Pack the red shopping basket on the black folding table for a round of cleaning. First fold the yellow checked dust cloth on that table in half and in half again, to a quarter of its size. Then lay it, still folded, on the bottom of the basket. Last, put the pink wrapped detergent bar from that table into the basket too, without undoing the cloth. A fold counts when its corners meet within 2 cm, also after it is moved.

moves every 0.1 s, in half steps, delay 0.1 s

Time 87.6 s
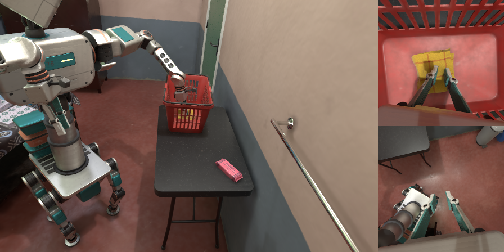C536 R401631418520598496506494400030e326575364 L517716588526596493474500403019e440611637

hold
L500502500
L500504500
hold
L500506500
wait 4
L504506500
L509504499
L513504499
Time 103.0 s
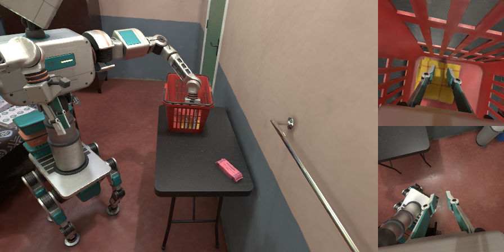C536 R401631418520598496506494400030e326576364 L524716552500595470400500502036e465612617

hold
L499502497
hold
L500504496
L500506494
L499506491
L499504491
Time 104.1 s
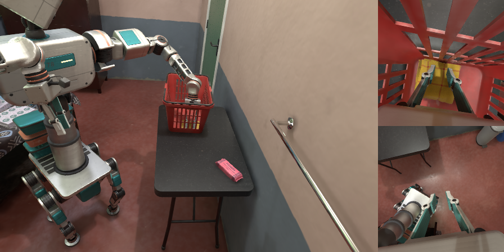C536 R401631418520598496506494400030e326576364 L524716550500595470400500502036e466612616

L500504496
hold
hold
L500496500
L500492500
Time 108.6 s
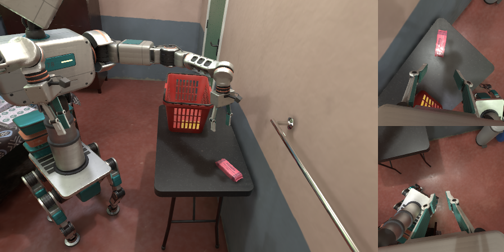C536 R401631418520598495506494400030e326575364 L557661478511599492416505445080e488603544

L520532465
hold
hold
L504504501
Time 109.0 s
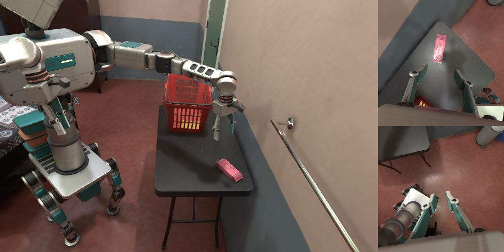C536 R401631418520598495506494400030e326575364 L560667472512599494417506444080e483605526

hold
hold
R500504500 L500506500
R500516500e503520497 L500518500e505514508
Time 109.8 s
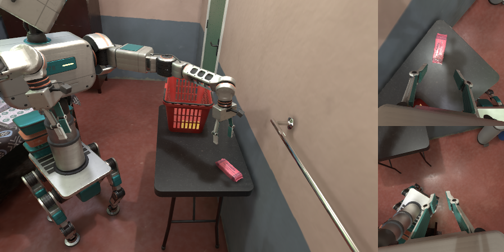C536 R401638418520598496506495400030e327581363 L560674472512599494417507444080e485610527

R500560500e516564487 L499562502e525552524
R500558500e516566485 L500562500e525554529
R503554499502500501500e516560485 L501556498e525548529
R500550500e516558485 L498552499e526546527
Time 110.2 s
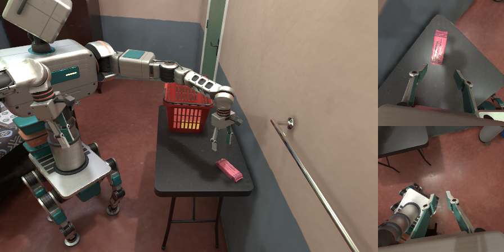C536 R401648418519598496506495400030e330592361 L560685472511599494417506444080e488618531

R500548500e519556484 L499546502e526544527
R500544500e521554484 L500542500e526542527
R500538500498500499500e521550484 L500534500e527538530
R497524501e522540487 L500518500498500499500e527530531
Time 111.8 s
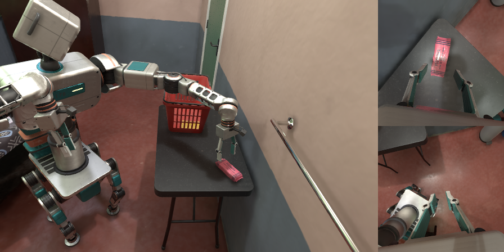C536 R401658418521598496506494400030e335606356 L569698468513599490418505444080e494632529

L518544492
L510528497
hold
hold
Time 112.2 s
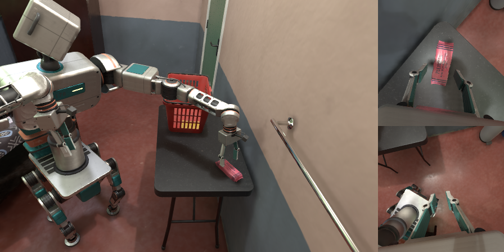C536 R401658418521598496506494400030e335606356 L573705467515598487418505444080e492637520

hold
hold
hold
L499512497494496498500
L496526494491494495500
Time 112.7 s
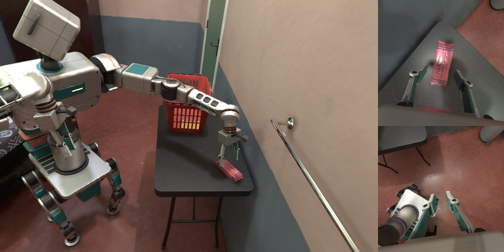C536 R401658418521598496506494400030e335606356 L573705466515598487418506444080e492638520

L498542495
L503548493
L505548491
L507544492
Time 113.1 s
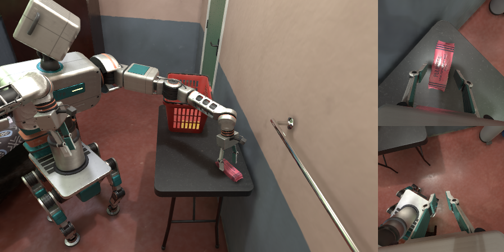C536 R401658418521598496506494400030e335606356 L573712465518597484419505441080e493641526

L506530496
hold
L501504498
hold
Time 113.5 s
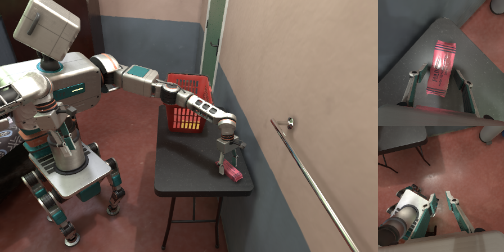C536 R401658418521598496506494400030e335606356 L573716465518597484419505441080e492644521

hold
hold
L500500500500500500467
hold
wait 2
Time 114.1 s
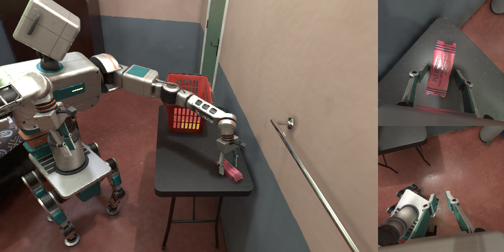C536 R401658418521598496506494400030e335606356 L573716465518597484419505441080e492644521

hold
hold
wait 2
L495476502
L487450506
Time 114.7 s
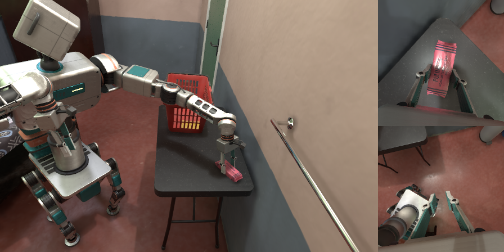C536 R401658418521598496506494400030e335606356 L573716465518597484419505441056e492644521

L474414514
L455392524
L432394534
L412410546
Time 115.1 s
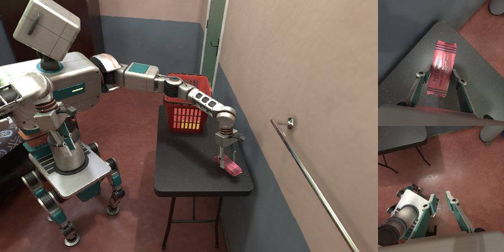C536 R401658418521598496506494400030e335606356 L570705466519597484419506441056e495638533

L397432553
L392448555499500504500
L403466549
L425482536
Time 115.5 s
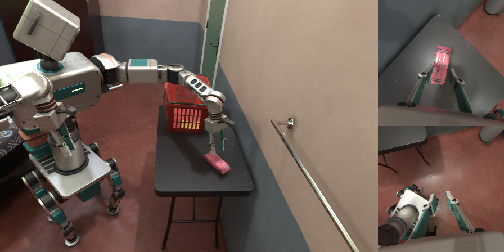C536 R401658418521598496506494400030e335606356 L554691474519597484419506441047e496630556

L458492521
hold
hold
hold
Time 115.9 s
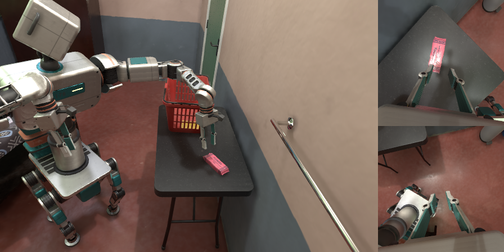C536 R401658418521598496506494400030e335606356 L545689479518597484419505441047e495629565

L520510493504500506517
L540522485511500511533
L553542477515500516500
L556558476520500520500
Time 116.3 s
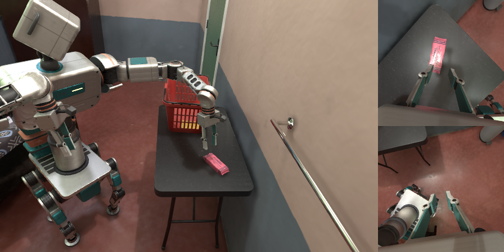C536 R401658418521598495506494400030e335606356 L548690478515598486419504441052e496629561

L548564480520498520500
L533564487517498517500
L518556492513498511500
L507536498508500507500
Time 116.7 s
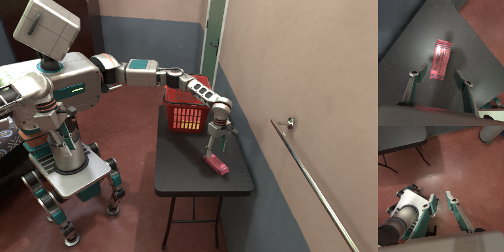C536 R401658418521598495506494400030e335606356 L556700475503600497419500441080e496632538

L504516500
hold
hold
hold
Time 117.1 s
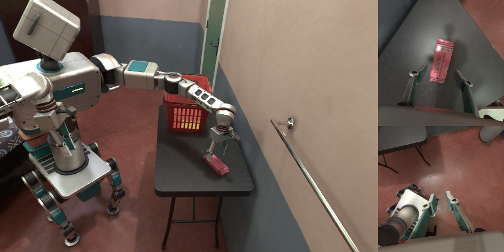C536 R401658418521598496506494400030e335606356 L557705474499600500419499441080e495634531

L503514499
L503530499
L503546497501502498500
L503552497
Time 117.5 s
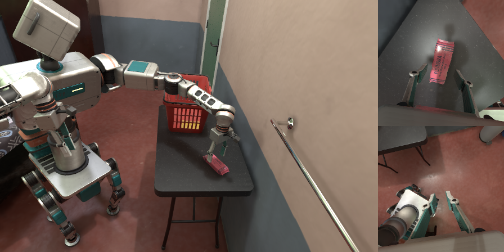C536 R401658418521598496506494400030e335606356 L557707474500600500419500441080e495635530

L505550498499502497500
L504542500
L503528499
L501514498
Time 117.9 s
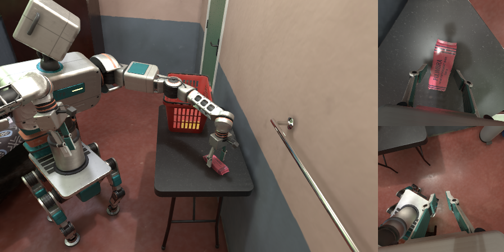C536 R401658418521598496506494400030e335606356 L558715474501600500419500442080e494640529

hold
hold
hold
L500500500500500500467
hold
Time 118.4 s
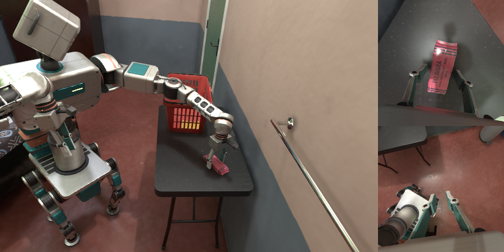C536 R401658418521598496506494400030e335606356 L558717474501600500419500442080e494641529

hold
hold
hold
hold
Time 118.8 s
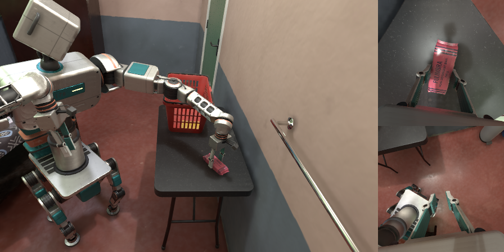C536 R401658418521598496506494400030e335606356 L558717473501600500419501442055e494641529

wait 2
L494476504
L487450506
L474414514
L455392522
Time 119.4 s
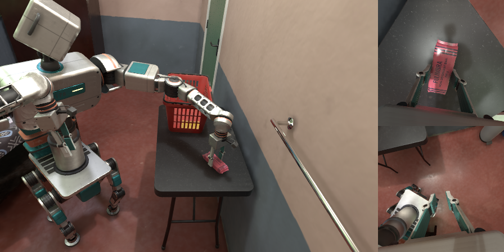C536 R401658418520598496506494400030e335606356 L557713474501600500419501442055e495639531

L432394534
L413408544
L397430551
L392448553
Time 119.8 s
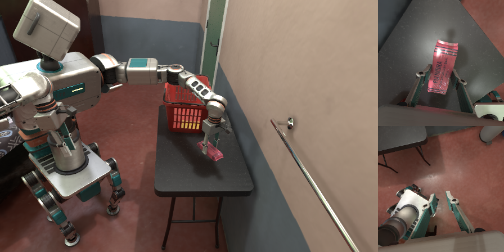C536 R401658418520598496506494400030e335606356 L546696480502600499419501442055e496629547

L403464547
L424476538
L455486524
L479492511
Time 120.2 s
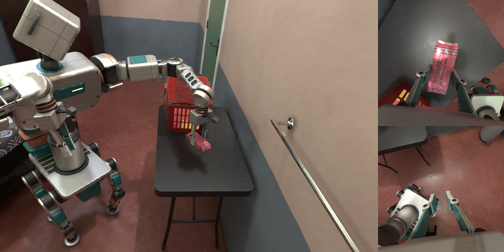C536 R401658418521598496506494400030e335606356 L530690487502600499419501442055e495625564

hold
L498498499
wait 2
R500492500 L500490500
R497476501499500497500e491476507 L500470500498500499500e494482500
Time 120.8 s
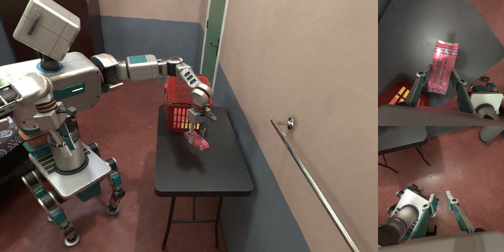C536 R401658418521598496506494400030e335606356 L529689488501600500419501442055e494625566

R497454503e482456514 L500446500e487464500
R497438503e475438521 L500430500499500497500e482448497
R497434503e477434521 L497430501e481440493
R501444498e480440518 L500446500e485444490
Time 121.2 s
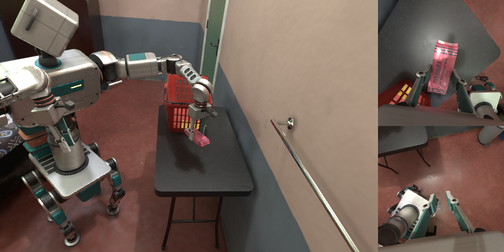C536 R401651419522597495506493400030e332600358 L529681488502600499419501442055e493620566

R503458497501500503500e484450513 L501462498502500501500e487452489
R503474497e490464509 L500480500501500503500e489462489
R501490498e494482504 L499494502e494478493
Re500494500 Le499496497
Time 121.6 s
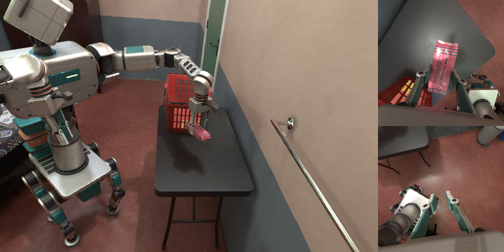C536 R401643418521598495506494400030e330591361 L529674488501600500419501442055e490612564

R501504498502500501500
hold
R499496502500500500500 L498492499500500500500
hold
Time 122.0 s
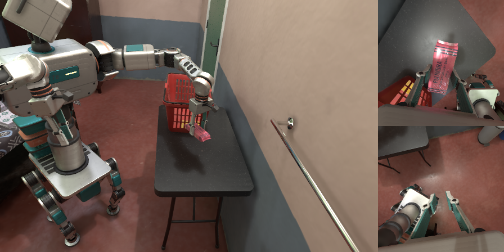C536 R401643418520598496506495400030e329591361 L529675488501600500419500442055e490611564

L500494500
L500476506501494498500
L497450514500484496500
L495414526498474493500
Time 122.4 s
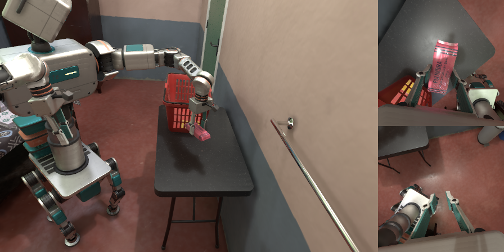C536 R401643418520598496506494400030e330591361 L529674488501600500419501441055e490611564

L492394538498466493500
L491384552497460492500
L489386569499458491500
L485398586499458491500
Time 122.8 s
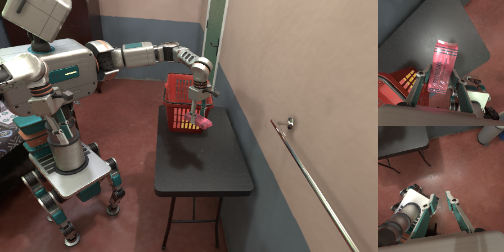C536 R401643418520598496506494400030e330590361 L528658494505600499431503428055e488604570

L483412601499460491500
L482434615498462493500
L482454626498464493500
L482472632500468494500
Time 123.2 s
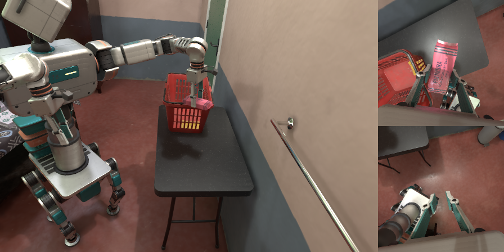C536 R401643418520598496506494400030e329591361 L525643510511599499450505414055e484600584

L481486634500472494500
L481494636501476496500
L481498636501476496500
L483498637501478496500
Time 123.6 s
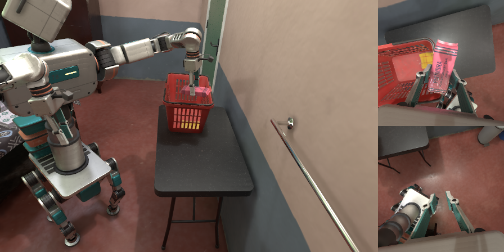C536 R401643418520598496506494400030e329591361 L523639532516599501466506406055e476604602

L481498636500476496500
L483500637500476496500
L482500632500478496500
L484500610501482496500
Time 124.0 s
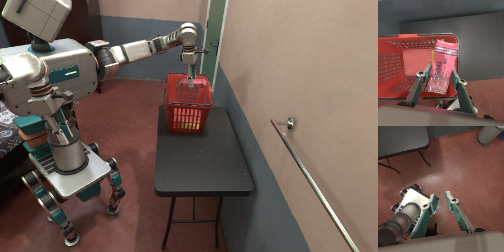C536 R401643418520598496506494400030e329591361 L520639555518598502480506402055e466613617

L488498583503486499500
L491498563503490499500
L494498555503490499500
L493500557501490498500
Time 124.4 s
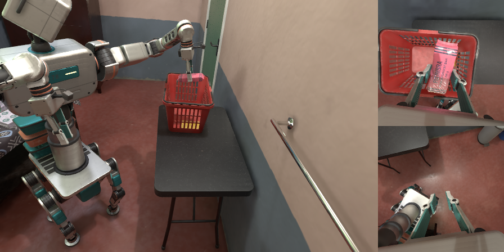C536 R401643418520598496506494400030e329590361 L517638571520598503489506401055e459620624

Re499500502 L491512574501486498500e450506537
L490530590500482500500e432510545
L490562584499486504500e429514546
L493590564498492510500e439510537
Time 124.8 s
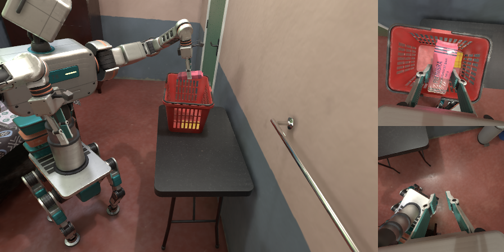C536 R401643418520598496506494400030e330590361 L516641583520598505496506400055e451621630

L498610533496496516500e459502523
R501500498 L501620515496498518500e470500517
L502622507494500517500
L500622504494500515500
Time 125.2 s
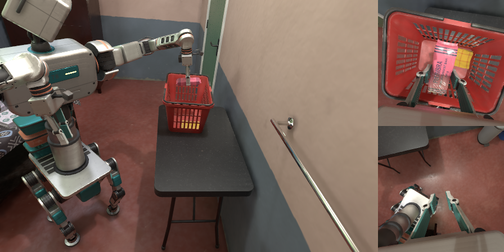C536 R401643418520598496506494400030e329590361 L516658591512599504500504400055e443622634

L501618503494500515500
L499612502496500516500
L499598502e505516498
L499584504498500506500e502518501
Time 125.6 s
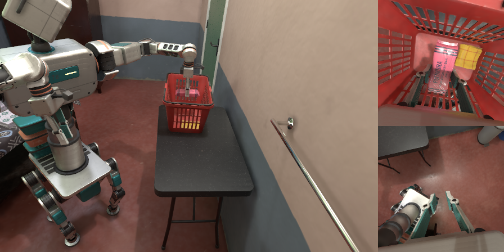C536 R401643418520598496506494400030e329591361 L516678592503600501500501400055e442624635

L501574503e497516503
L500570504e499512502
L499572502e500512500
Re504504500 L499572502e501512498
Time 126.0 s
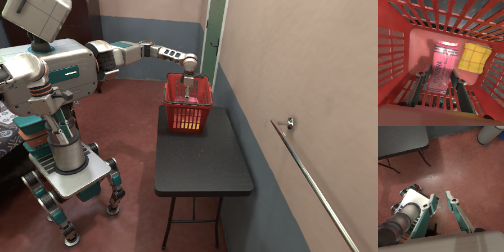C536 R401643418521598496506494400030e329591361 L516692592500600500500500400055e443626634

Re496494500 L499572502e499510497
L500568504e503508497
L499564504e506508496
L499556502e503508497
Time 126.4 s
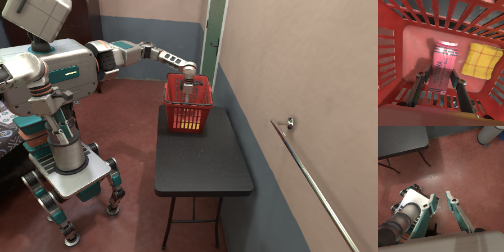C536 R401643418521598496506494400030e329590361 L516705593500600500500500400055e443628634

L500544500e503508497
L498532499
L497520501
hold
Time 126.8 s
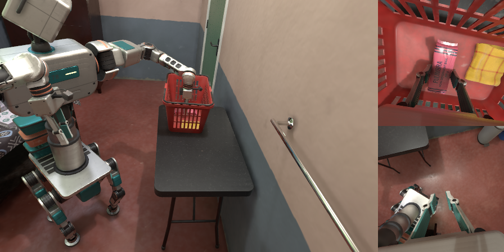C536 R401643418520598496506494400030e329590361 L516713593500600500500500400055e444629633

hold
hold
hold
L500502500
L500506500
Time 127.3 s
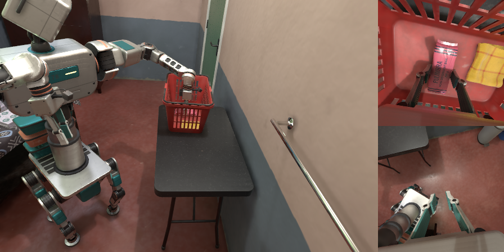C536 R401643418520598496506494400030e329590361 L516715593500600500500500400055e444629633

L500506500
L500504500
hold
hold
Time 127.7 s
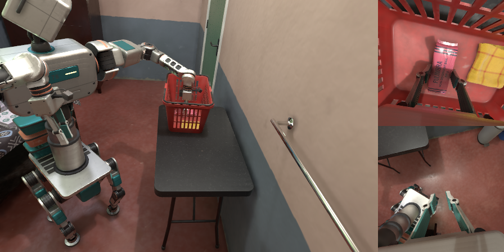C536 R401643418520598496506494400030e329590361 L516716593500600500500500400055e444629633

L500500500499500502514
hold
hold
hold
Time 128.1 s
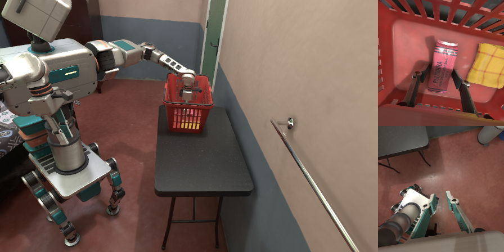C536 R401643418520598496506494400030e329590361 L516716593500600500500500400069e444629633

L500496500
L500476500
L500450500
L501420498
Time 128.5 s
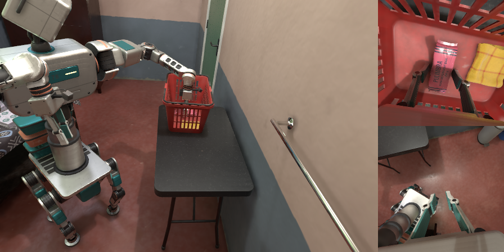C536 R401643418520598496506494400030e329590361 L516714593500600500500500400069e444629633

L499398497501500498500e488490508
L500384494501500496500e486492510
L499374491504500491500e488494508
L500368489504500489500e491488507
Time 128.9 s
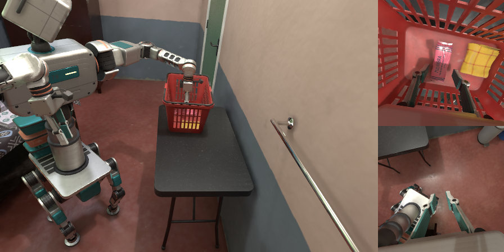C536 R401643418520598496506494400030e329590361 L516697592502600500500500400069e442628635

Re497496501 L499364487505500487500e497482503
L499362487504500489500e502478501
L499362485504500489500e510474495
L500360483504500489500e518472492
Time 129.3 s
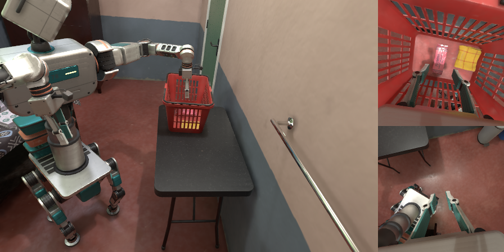C536 R401643418520598496506494400030e329590361 L516674591510600502500503400069e440625636

L497360484505500487500e518464492
L499362485505500487500e515452493
L499368487504500489500e516442491
L500390489504500491500e514446490
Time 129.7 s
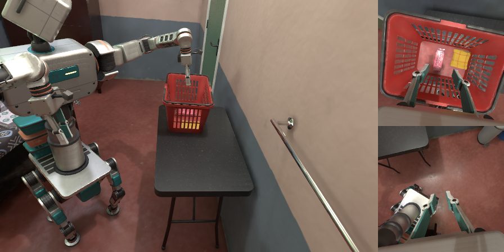C536 R401643418520598495506494400030e329589361 L515650588518598505500505400069e443620635

L500416489e509456493
L501452492501500496500
L501478496
hold
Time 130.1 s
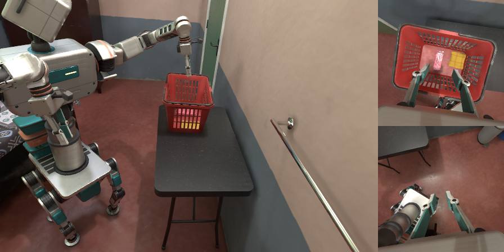C536 R401643418520598496506494400030e329590361 L515637586521598506501506400069e445612633

hold
hold
hold
hold
